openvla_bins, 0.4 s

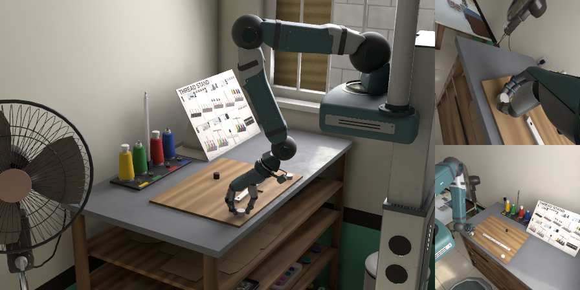R 73 199 1849, -5 92 39, -100 -5 -3, 20, tips 15 28 124, 24 64 125, 6 64 125. Base. Camera 846, 0 -94 -34

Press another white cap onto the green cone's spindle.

89 86 153 128 148 135 14 128 127 128 128 129 128 128 128 128 128 128 128
